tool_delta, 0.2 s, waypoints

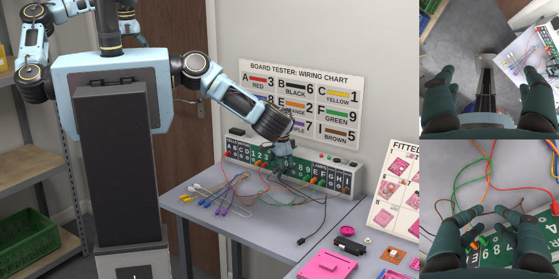R 224 847 1586, 0 100 1, -33 -1 94, 17, tips 19 -17 131, 19 17 131, -19 17 131, -19 -17 131. L -306 406 1701, 0 100 0, 99 0 11, 112, tips 19 66 131, 19 -66 131, -19 -66 131, -19 66 131. Base. Camera 936, -2 40 91, 100 5 0

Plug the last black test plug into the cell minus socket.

R515462500500501546501t500500500i500500500m500501500r500499500 L500500500
